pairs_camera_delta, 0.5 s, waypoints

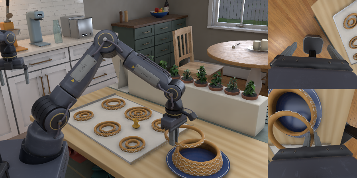R 160 210 1100, 4 93 38, -69 30 -66, 12. L -590 -33 1363, 4 93 37, 100 -7 5, 110. Base. Camera 728, -4 -93 -37

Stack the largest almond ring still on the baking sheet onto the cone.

R: position x=+41 y=+26 z=-31 rotation rx=+0.2 ry=+6.5 rz=+2.3 grip=-12 | L: position x=+0 y=+0 z=-1 | base forward=+0 left=+0 turn_left=+0.0
